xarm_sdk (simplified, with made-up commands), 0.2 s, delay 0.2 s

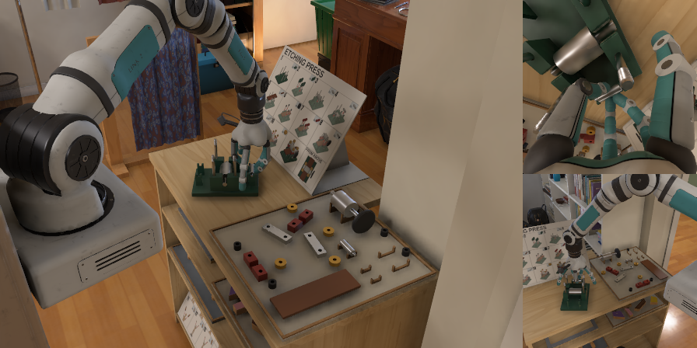R 631 251 57, 0 0 -100, 80 -60 0, 11, tips 0 -13 146, 89 -29 145, 7 12 144, -7 11 146, -89 -29 145. Base. Camera -127 -704 842, 53 64 -55, 77 -64 -1
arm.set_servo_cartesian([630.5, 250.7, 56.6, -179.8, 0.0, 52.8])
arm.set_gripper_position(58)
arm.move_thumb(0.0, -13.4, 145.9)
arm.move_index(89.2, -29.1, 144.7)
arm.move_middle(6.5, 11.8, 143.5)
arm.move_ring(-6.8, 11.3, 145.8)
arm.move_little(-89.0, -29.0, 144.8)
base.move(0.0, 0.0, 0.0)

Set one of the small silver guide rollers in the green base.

arm.set_servo_cartesian([629.0, 248.6, 53.3, -179.9, -0.1, 52.7])
arm.set_gripper_position(0)
arm.move_thumb(-2.0, 1.0, 137.0)
arm.move_index(90.0, -29.1, 144.7)
arm.move_middle(6.4, 8.1, 142.3)
arm.move_ring(-1.8, -2.5, 137.9)
arm.move_little(-89.1, -29.1, 144.8)
base.move(0.1, 0.0, 0.0)
